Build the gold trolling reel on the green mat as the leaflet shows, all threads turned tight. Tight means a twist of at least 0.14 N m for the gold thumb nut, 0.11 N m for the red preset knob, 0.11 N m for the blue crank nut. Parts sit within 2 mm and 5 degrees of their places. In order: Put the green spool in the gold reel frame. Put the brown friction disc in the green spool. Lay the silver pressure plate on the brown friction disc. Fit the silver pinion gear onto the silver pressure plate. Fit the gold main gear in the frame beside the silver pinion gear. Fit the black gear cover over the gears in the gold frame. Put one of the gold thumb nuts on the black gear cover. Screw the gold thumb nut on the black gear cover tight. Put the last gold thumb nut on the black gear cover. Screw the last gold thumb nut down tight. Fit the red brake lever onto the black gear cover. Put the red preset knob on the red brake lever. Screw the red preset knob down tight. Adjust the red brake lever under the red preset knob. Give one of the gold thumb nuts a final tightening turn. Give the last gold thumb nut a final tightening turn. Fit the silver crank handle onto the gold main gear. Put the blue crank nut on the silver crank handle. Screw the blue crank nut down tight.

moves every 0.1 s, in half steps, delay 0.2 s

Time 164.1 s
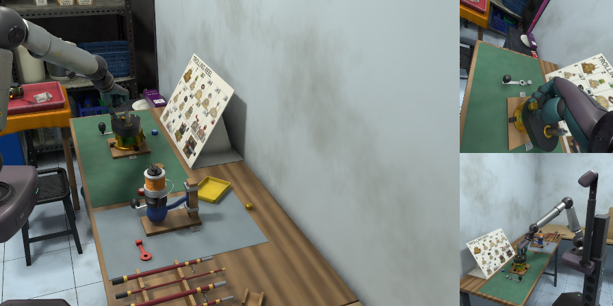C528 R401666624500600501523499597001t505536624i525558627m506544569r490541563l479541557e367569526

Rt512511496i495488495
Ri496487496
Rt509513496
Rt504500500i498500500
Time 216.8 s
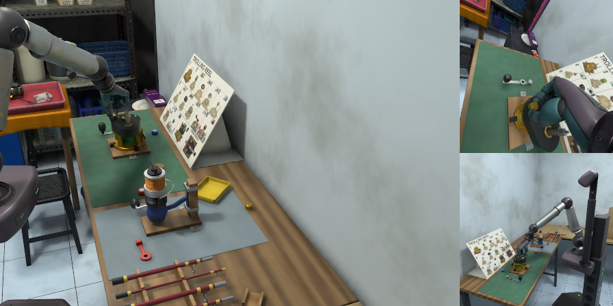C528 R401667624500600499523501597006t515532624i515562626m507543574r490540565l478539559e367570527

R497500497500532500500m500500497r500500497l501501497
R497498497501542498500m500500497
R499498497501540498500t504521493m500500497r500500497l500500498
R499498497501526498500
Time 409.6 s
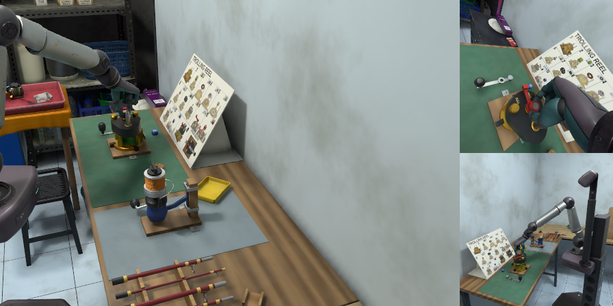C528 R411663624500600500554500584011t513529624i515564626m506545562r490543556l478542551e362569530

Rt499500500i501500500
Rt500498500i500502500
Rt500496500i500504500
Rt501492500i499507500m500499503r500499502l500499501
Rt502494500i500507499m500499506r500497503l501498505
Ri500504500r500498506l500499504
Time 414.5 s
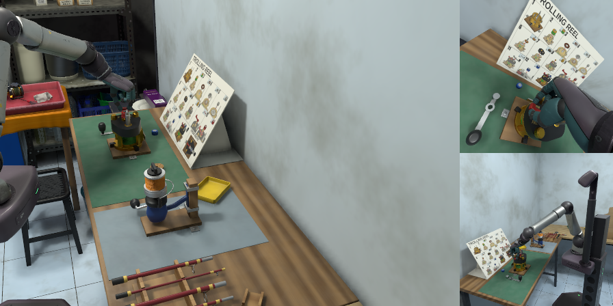C528 R408664636500600500598500522005t515532624i515560626m506543574r490540566l478539560e352575552

Rt501511497i502490497
Rt501511497i501490497m500500497r500500497l501500497
Rm500500497r500500497l501500497
Rm500500497r500500497
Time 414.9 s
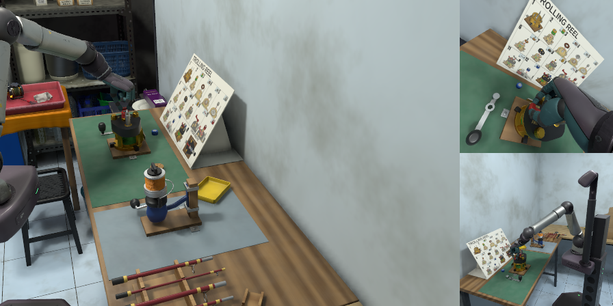C528 R408664636500600500598500522003t515533624i516559625m506543571r490540563l479539557e352575552

Rm500500497r500500497l500500498
Rm500500497r500500497l500500498
hold
Rm500500497r500501498l500501498
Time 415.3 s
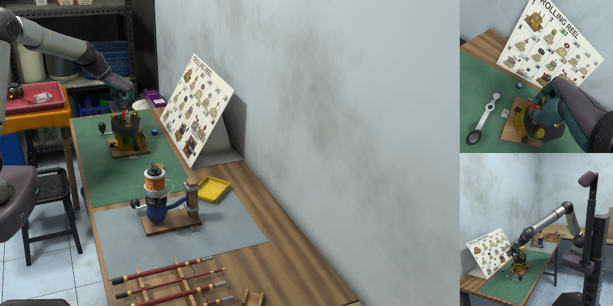C528 R408664636500600500598500522003t515533624i516559625m507544567r491540559l479539554e352575552

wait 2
R497498497500494500500m500501498r499501499l500501499
R493498496500486500500
R491498495500482500500
R491498495500482500500r500501499l500501499
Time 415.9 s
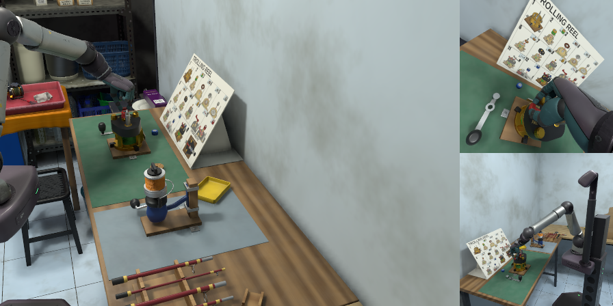C528 R408664636500600500597500524004t515533624i516559625m507544564r490541557l479541552e352575551

R492498498500488500500
hold
hold
hold
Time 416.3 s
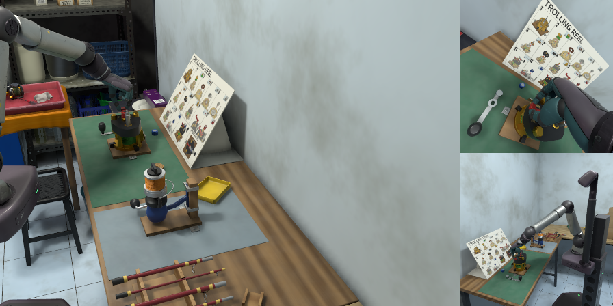C528 R406664636500600500595500533004t515533624i516559625m507545563r490542556l478542551e352574549

Rt501508498i501493498r500501500
Rt500503499i500497499
Rt500499500i500501500r500499500
Rt500497500i500503500r500499500
Rt500495500i499505500
Rt500493500i499508500m500501503r500499504l500499504
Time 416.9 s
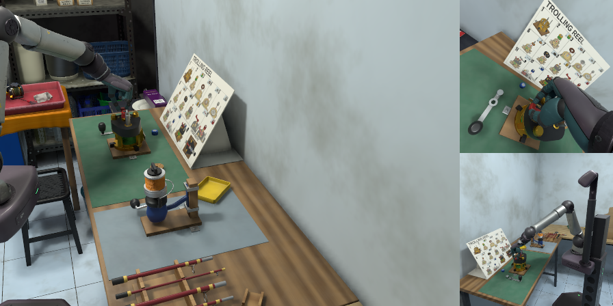C528 R406664636500600500594500533007t515531624i516561625m507545563r490542556l478542551e352574549

Rt500495500i499506500m500499504l500499503
Ri500503500m500499508r500499508l501498506
Rm500500505l500500503
Rm499501504l500500503
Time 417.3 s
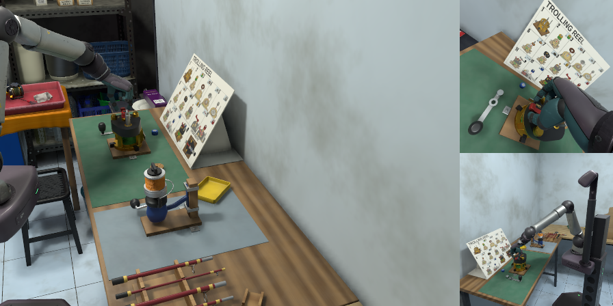C528 R406664636500600500594500533016t515525624i515568625m507544567r490541561l478540554e352574549

Rm499500502r500500502l500500502
Rm500500502
Rm500500502r500500501
Rm500500502l500500501
R501496498
R501484498m500500502
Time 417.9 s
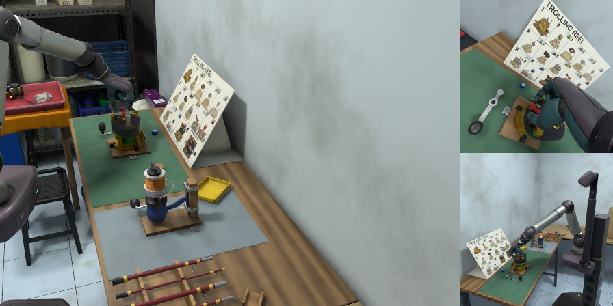C528 R406664636500600500594500533016t515525624i515568625m506544573r490540566l478540558e352574549

R501470498502496501500t500499500i500501500l501499501
R501466496502480501500m500500501
R502470494500462500500
R504478493500448500500
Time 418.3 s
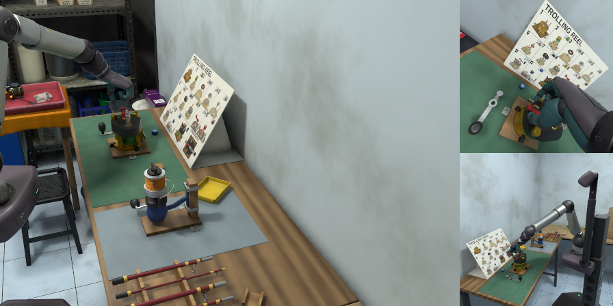C528 R406660636500600500593500536017t515525624i515569625m506544574r490540566l479539560e353573547

R506482495500440500500
R508484494500436500500
R511486493500434500500
R513486492500434500500
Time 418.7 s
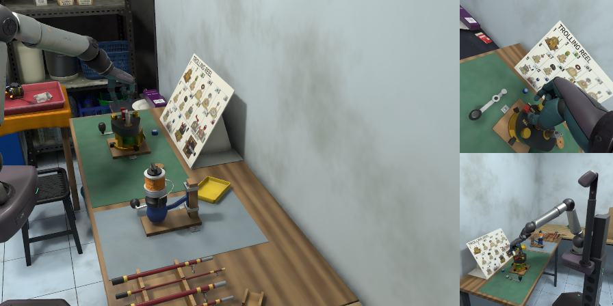C528 R408657635500600500575500566017t514524624i515569625m506544574r490540566l479539560e357570540

R516488490500434500500
R516490490500434500500
R515492492500434500500
R515492492500434500500
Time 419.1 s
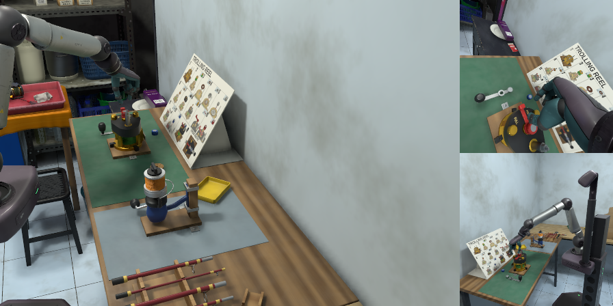C528 R410655634500600499543501590017t514524624i515569625m506544574r490540566l479539560e367571533

R516492490502432501500
R516492490502432501500
R516492490502434501500
R516496490500434500500
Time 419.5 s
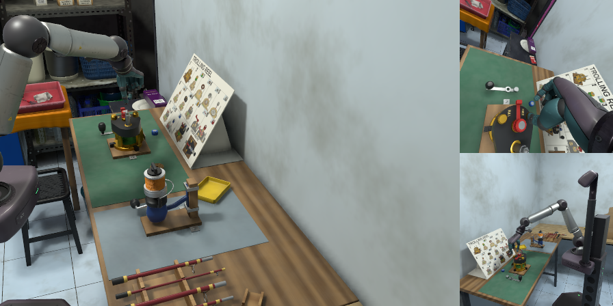C528 R413654633500600500503500600017t514524624i515569625m506544574r490540566l479539560e382576528

R516498490500434500500
R514504490500434500500
R513506492500434500500
R511512493500434500500
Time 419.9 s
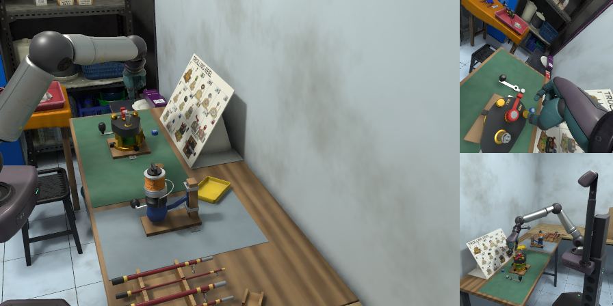C528 R416654632500600500463500593017t514524624i515569625m506544574r490540566l479539560e395585527

R508514494500438500500
R504522495500458500500
R501526496
R499520497500494500500
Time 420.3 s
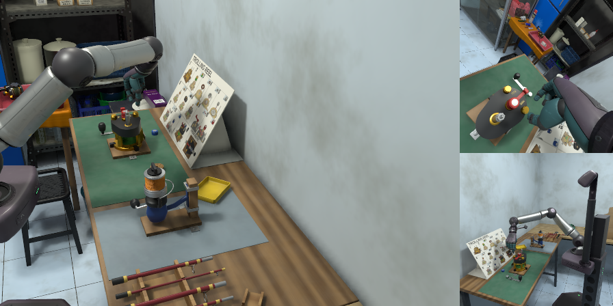C528 R418657631500600500432500573017t514524624i515569625m506544574r490540566l479539560e404596532

hold
hold
hold
hold
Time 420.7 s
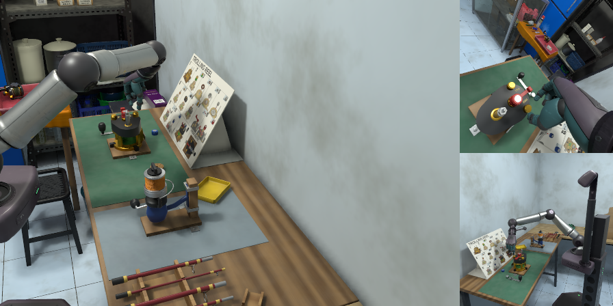C528 R418659631500600500430500572017t514524624i515569625m506544574r490540566l479539560e405597533

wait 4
R499518497
R499536497t501505500i500495500
R499544496498500499500
R499534497i500495500
R499518497t500504500i500495500
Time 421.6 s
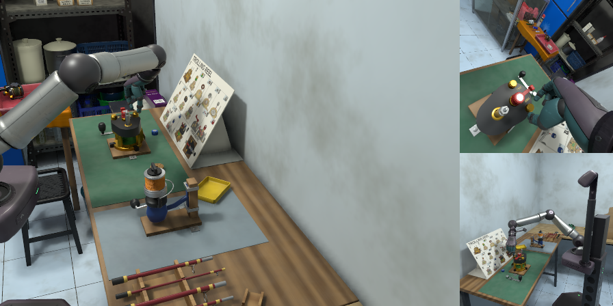C528 R418664631500600500430500572012t515527624i515566626m506544574r490540566l479539560e406598533

Ri500495500
Rt500503500i500499500
R499498497500502500500t500503500
R499498497500516500500t500501500
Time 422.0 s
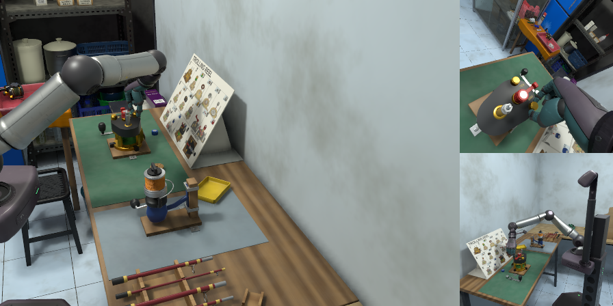C528 R418667631500600499430501572008t515531624i515563626m506544574r490540566l479539560e407599534

R499498497500530500500t500506498i501489497m500500499r500500499l500500499
R499498497502542501500t501514495i503481494m500500497r500500497l500500497
R499498497502542501500t502520493i504476491
R499498496500530500500i504478492m500500497r500500497l501500497
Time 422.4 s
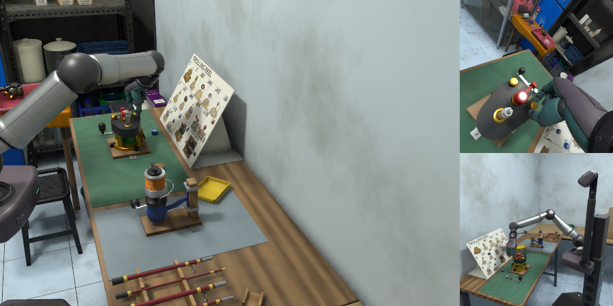C528 R418667631500600499441501581006t514532624i515562625m506544573r490540565l479539559e405596531

Rt505519493m500500497r500500497l501501497
R501498496501506498500m500500497
Rt506519493m500500497r500500497l500500498
Rm500500497r500500497l500500498
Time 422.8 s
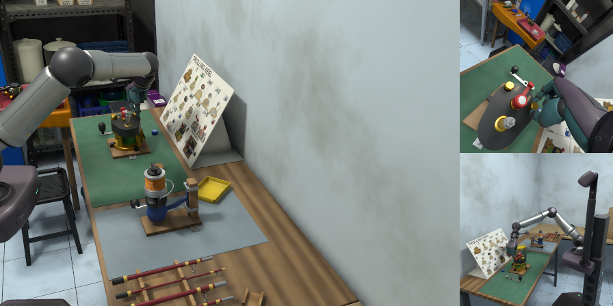C528 R418667631500600499453500588005t513533624i517561626m506544569r491540561l479540555e402593529

hold
Rt506519493m500500497r499501498l500501498
hold
Rt507519493m500500497r500501498
hold
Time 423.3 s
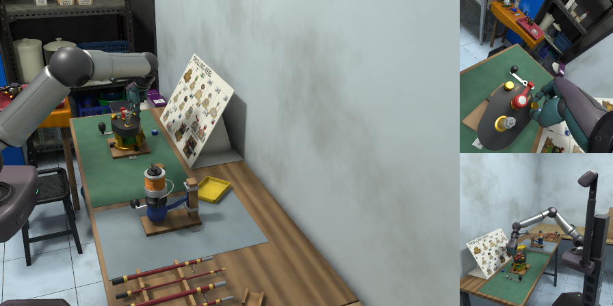C528 R418667631500600500453500588005t513533623i517562626m506544566r490541558l479540552e402592529

R499498497500508500500m500501498r500501499l500501499
R498498499500514500500
R498498499500520500500
R498498499500522500500t508519493r499502499
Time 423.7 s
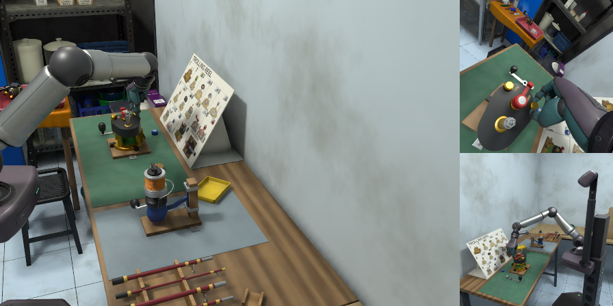C528 R418667631500600500456500590005t513533624i517561626m506545563r490542556l478541551e402592529

R499498497500524500500
R499498497500522500500
R499498497501516498500
hold
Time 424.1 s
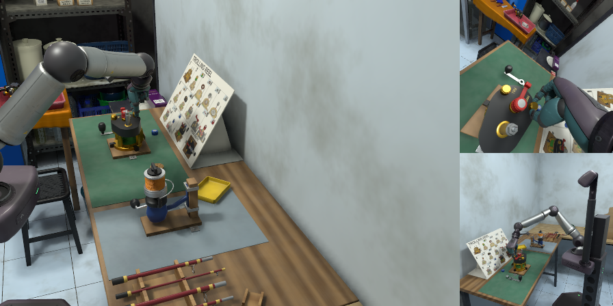C528 R418667631499600500469500595006t514533624i517561626m506545563r490543556l478542551e399588528

hold
Rt509520493
hold
hold
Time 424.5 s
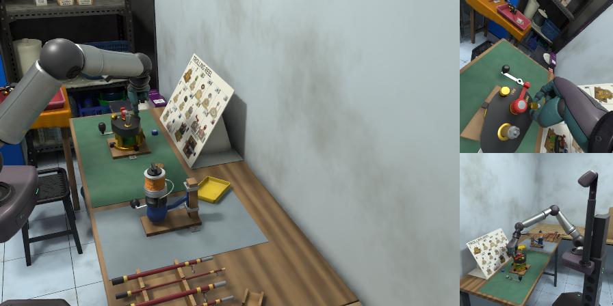C528 R418667631500600500472500596006t514532624i517561626m506545563r489543556l478542551e398587528

R498498499500506500500
R498498499500512500500
R498498499500518500500
R498498499500518500500t510520493i502480492
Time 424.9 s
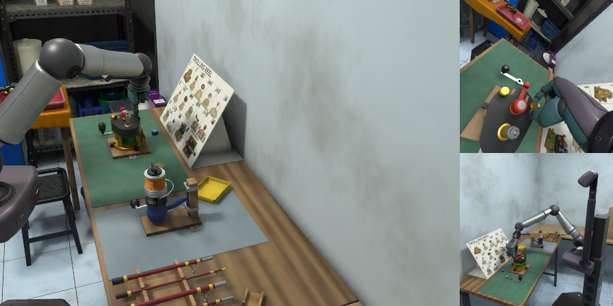C528 R418667631500600500475500597006t514532624i517561626m506545563r489543556l478542551e397587528

hold
hold
hold
hold
